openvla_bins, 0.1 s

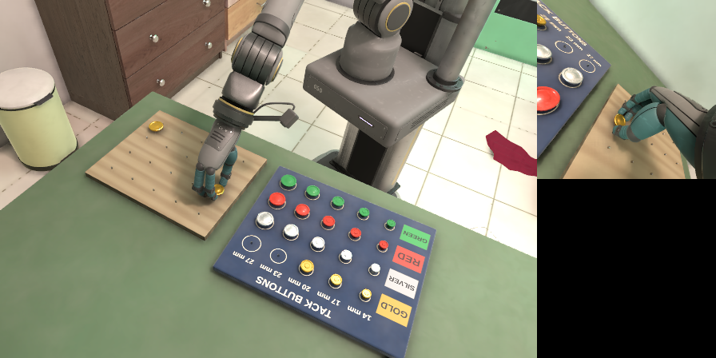R -87 13 679, -9 67 73, -59 56 -59, 18, tips 13 24 105, 20 55 106, 6 54 105. Base. Camera 553, 7 -65 -75

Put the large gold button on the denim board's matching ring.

129 126 125 128 128 128 9 128 128 128 128 128 128 128 128 128 128 128 128
